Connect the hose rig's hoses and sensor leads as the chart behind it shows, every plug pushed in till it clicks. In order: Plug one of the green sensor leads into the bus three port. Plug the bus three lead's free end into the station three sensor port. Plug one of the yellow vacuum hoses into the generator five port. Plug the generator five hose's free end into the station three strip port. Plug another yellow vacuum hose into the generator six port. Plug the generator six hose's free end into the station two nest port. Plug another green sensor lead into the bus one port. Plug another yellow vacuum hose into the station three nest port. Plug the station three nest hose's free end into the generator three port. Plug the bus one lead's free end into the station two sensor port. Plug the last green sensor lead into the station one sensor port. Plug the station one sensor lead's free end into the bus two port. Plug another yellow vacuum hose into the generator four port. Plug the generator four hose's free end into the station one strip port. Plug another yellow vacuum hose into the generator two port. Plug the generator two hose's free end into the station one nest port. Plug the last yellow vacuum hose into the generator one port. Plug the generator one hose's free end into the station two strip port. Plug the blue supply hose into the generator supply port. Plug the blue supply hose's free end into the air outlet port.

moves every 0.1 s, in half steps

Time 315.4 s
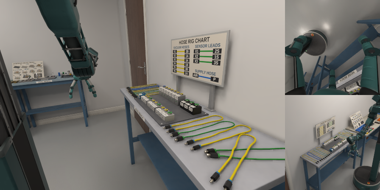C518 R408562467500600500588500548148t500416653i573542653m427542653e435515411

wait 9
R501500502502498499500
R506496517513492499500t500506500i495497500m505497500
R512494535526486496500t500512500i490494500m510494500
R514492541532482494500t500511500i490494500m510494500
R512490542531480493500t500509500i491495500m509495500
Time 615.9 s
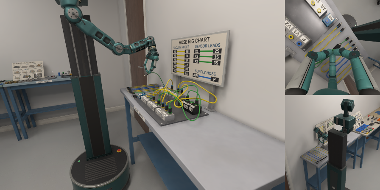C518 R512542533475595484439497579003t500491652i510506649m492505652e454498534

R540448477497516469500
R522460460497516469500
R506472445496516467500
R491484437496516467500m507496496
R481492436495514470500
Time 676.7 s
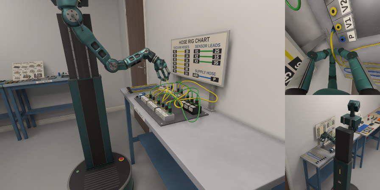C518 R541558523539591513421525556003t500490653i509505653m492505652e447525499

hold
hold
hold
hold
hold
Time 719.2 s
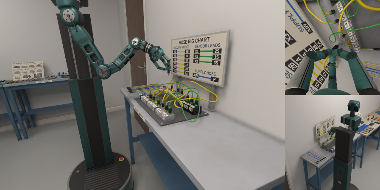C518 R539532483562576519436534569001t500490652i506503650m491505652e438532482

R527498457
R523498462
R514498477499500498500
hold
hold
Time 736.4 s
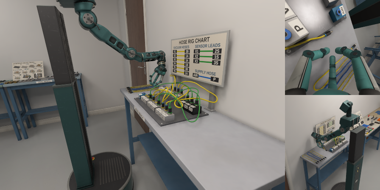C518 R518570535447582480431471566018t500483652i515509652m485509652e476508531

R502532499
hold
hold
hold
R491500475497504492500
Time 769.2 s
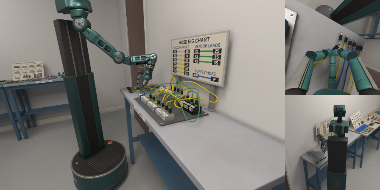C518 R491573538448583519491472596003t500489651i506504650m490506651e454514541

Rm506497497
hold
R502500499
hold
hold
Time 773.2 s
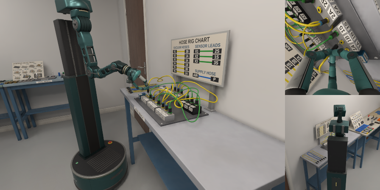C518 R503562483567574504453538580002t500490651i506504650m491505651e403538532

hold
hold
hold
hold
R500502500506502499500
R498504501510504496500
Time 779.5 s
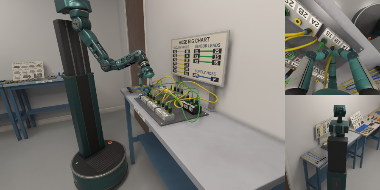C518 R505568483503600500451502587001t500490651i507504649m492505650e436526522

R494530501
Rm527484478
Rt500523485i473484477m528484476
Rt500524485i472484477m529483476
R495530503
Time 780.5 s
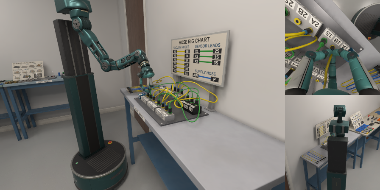C518 R505568483503600500451501587001t500490650i507504650m492504650e436526522

R503496501t500513493i485491489m516491489
R497492502t500499500i501500500m500500499
R489482502t500493502i508505503m493504502
R481470500501500497500t500492502i509505503m492504502
R476456499500500493500m493504502
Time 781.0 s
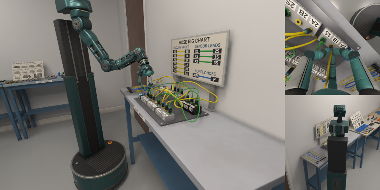C518 R504563483502600501451501587014t500484652i513507652m487507652e435526522

R472448501500500488500t500498500i503502500m497502500
R469438500499500484500t500501500m499500500
R468432498500500481500m501499500
R467430500500500481500
R474442500500500486500
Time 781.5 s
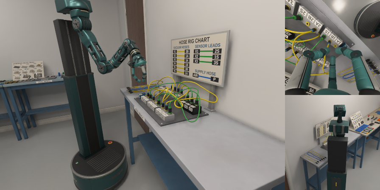C518 R496547483518598500452509587018t500483653i516509652m485509652e429530522

R487472501i499500500
hold
hold
R502500499500500500500
hold
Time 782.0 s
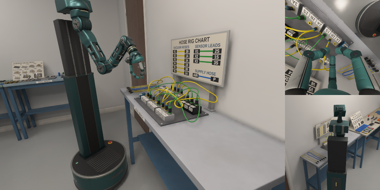C518 R495543483520598500452510587018t500483653i515509652m485509652e428530521

hold
hold
R496500528499496506500
R493500556499494513500
R489502573497492521500
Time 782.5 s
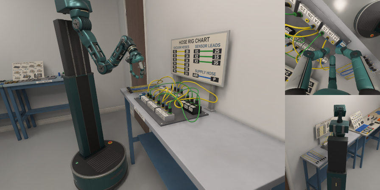C518 R493543489516599500450508586018t500483653i515509652m485509652e429530524

R489502580496490524500
R489504585496488528500
R487508586494488532500
R487512586492486529500
R487518586489482524500
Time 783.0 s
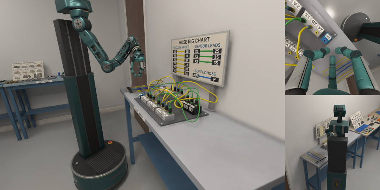C518 R490545511492600494440500580018t500483653i515509652m485509652e433529534

R486526584487478520500
R485532585485476521500
R485538585488476522500
R488544583491478524500
R490552582495480526500
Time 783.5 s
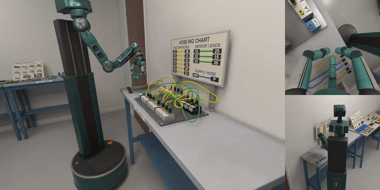C518 R485553533475594479425495566018t500483653i515509652m485509652e430530546

R489558580498484527500
R490558570499490529500
R493556556501498528500
R498548534501508525500
R501540516499514522500
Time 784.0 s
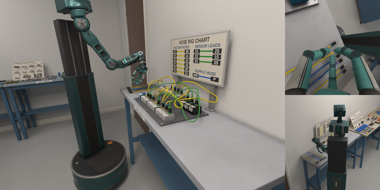C518 R482568550452584475425476562018t500483653i515509652m485509652e436526553

R500530504499514517500
R500524500500510512500
hold
R500504500501502502500
R500500500500500500500
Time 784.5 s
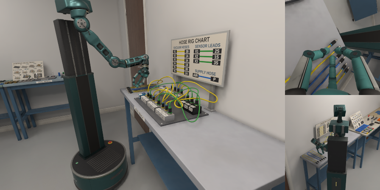C518 R482573551442579479433469567018t500483653i515509652m485509652e441523554

hold
R499502498
R491514496
R479528492500502500500
R472538489
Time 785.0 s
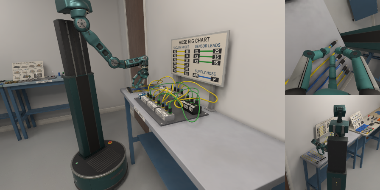C518 R480576550442579479433469568018t500483653i515509652m485509652e439524553

R474542488
R480540491
R488536496
R494528499
R497522499
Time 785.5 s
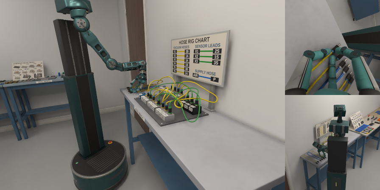C518 R476585548442579479433469568014t500486651i515509652m487508651e435527552

R497520499500502500500t500502501i496498500m502499501
hold
Ri499499500m501500502
Rt500495502i501500500m501499502
Rt500499501i495497498m501500500
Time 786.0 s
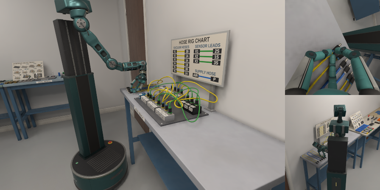C518 R476585548442579479434470569008t500490651i514508653m490506651e436526552

Rt500502500i491495496m504498498
R496512500
R496502500
R496494500t500502499
R497484499m505497498
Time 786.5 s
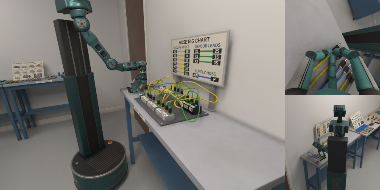C518 R476584548442579480434469569006t500490651i510506651m490506651e435527552

R497474499m505497497
R497466499t500503499
R500460500
R500454500
R500464500
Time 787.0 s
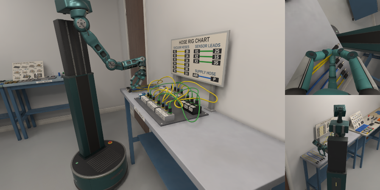C518 R476575548442579480434469569003t500490651i506504650m490506651e435527552

R500482500
hold
hold
hold
R503498501499498498500
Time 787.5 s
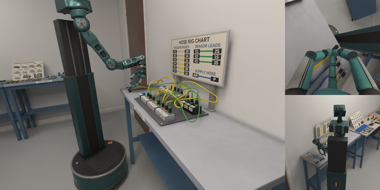C518 R476573548442579480434469569003t500490651i506504650m490506651e435527552

R512490500500494493500
R520478502501490487500
R529464501503486482500
R540454501502484477500
R555442501504490476500
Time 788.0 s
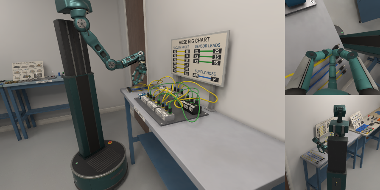C518 R483566548455586476424478561003t500490651i506504650m490506651e434527552

R567432501506498475500
R573426499510504475500
R573426499515508474500
R572426498518510472500
R568428495521512473500
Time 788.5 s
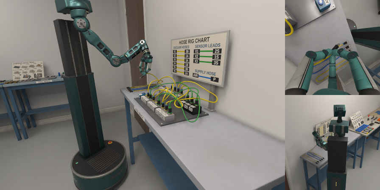C518 R502547548477596487423490563003t500490651i506504650m490506651e445520552

R559438489520508471500
R551452480516504469500
R545464470512502467500
R541470463512500467500
R535480454512500467500
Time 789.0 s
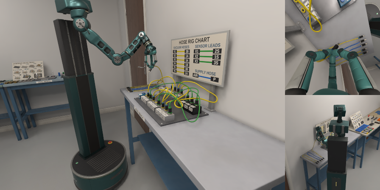C518 R517535543505600502424503565003t500490651i506504650m490506651e449518546

R532488445511500465500
R527494441511500465500
R526496439514500465500
R525498435514500465500
R526500432512500467500
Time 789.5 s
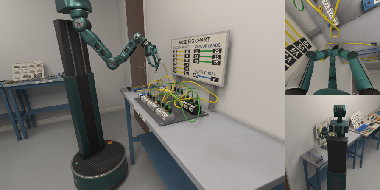C518 R525532527535593513427519566003t500490651i506504649m490506651e441524535

R529500430512500467500
R531500429512500467500
R528500431510500470500
R527500434507500474500
R527498438506500482500
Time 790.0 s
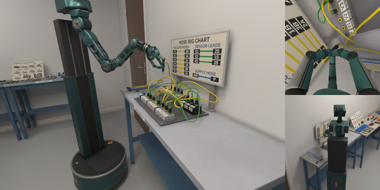C518 R534532509559578522434531568003t500490651i506504649m490506651e435527525

R525498442503502489500
R523498450501502494500
R520500460
R511498476
R504498491
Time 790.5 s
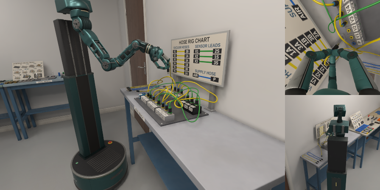C518 R539531497563575522436533569003t500490651i506504649m490506651e438524520

hold
R498500501
hold
hold
hold
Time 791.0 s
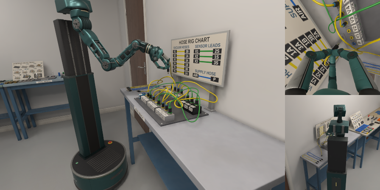C518 R539531497563575522436533569003t500490651i506504649m490506651e438524520

hold
hold
hold
hold
hold
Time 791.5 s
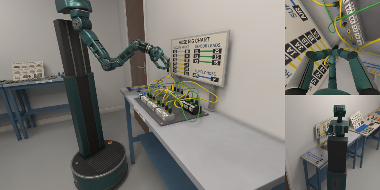C518 R539531497563575522436533569003t500490651i506504649m490506651e438524520

hold
hold
hold
hold
R503502501
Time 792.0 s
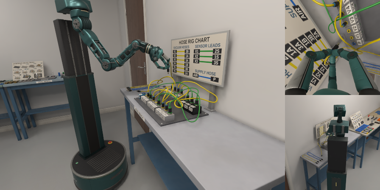C518 R539531497563575522436533569003t500490651i506504649m490506651e438524520

R512516504503498498500
R520536509506496499500
R516558507504496500500
R507570503
R497572499
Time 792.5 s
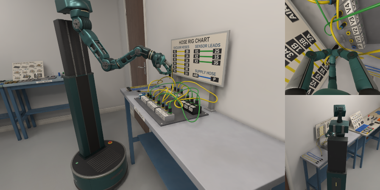C518 R542543498562574526434532568003t500490651i506504649m490506651e437525520

R494562499
R493548497500500500500
R495534496
R498518497
hold
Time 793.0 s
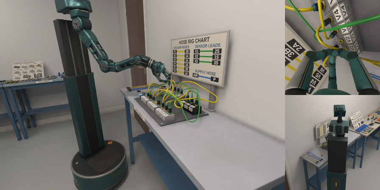C518 R541554498562574526434532568003t500490651i506504649m490506651e434527521

R500500500
hold
hold
R498506501
R497512499499502498500
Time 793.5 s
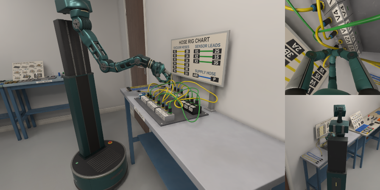C518 R541555498563574526434532568003t500490651i506504649m490506651e433527521

R498514501
R500510500
R500508500
R500510500
R500512500
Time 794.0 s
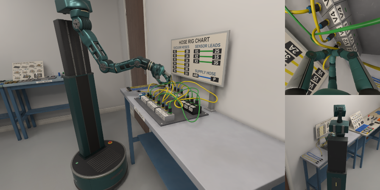C518 R541558498563573525435533569002t500490651i506503649m490506651e433528522

R497514499
R497518499
R498522501
R500524500
R500524500m505497498
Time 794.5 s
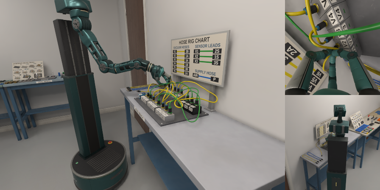C518 R541560498564572525436533569002t500490651i506503649m490506651e432528522

R500520500
hold
hold
hold
R499506503
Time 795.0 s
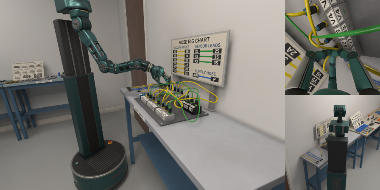C518 R541560498564572525436534569002t500489651i506503649m491505651e432528522

R499498503499498506500
R501496502495496515500t500502499i501501501m503498499
R504496500489494524500t500498500i505503502m499501500
R506494501485494528500t500496501i507504503m497502501
R507494503484494531500t500496501i507504503m497502501
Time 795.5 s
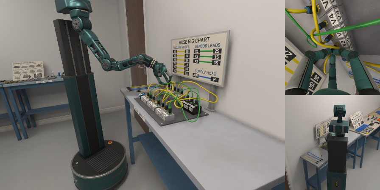C518 R541559498550584521428527564009t500487652i510506651m489507652e438525521

R508494505486494530500t500497501i506503503m497502501
R510494505486492530500
R509494504486492530500i503502501m499500500
R510492505486492530500
R509494504486494530500
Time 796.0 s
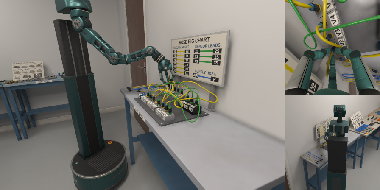C518 R543558499523597511418513556016t500485653i515509653m487508652e451514521

R509494504485494528500t500503500i497498500m502499500
R507496503485492528500t500504498i494497497m504498498
R507498503486492527500t500515492i480489488m518490489
R503498501490496518500t500502500i497498500m502499500
Rt500510495i487493492m512493493
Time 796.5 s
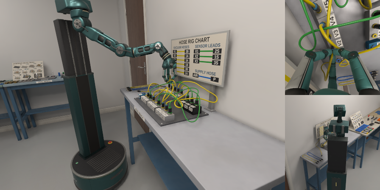C518 R544557499501600501414501550004t500489651i509505651m491505651e463501522

R500502500t500522486i473485478m526485479
R497504499t500529479i466480467m533481468
R497506499t500526482i469482472m531482473
R499510498t500525483i470483474m529483475
R500516500t500524484i471483475m528484476
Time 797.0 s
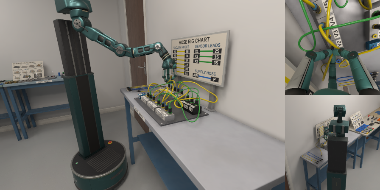C518 R544558499502600501414501550002t500491650i508505650m492504650e463501522

R498522501i471483476
R497526499t500523485i472484476m528484477
R496532500
R496534500
R494536501t500524484i471483475m529483475
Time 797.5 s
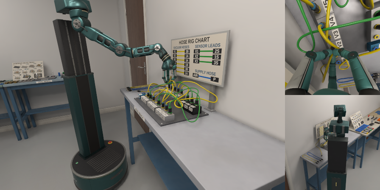C518 R543560499503600500414502550001t500491650i508505650m492504650e463500522

R496530500t500523486i472484478m527484478
R493528500t500519489i476486483m523487483
Rt500515491i481489487m519489487
Rt500511494i485492491m514492491
Rt500507497i490494495m509495495
Rt500503499i496497498m504498498
R493524500m503498499
R496512500
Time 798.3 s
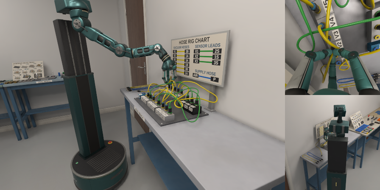C518 R543560499503600500414503550003t500490651i508505650m492505650e463501522

R501498502i496498499
R501496502t500501500i498499500m501499500
R498496501t500496501i503502501m497502501
R492488498t500494501i506503502m494504502
R486476492t500494501i506504502m494504502
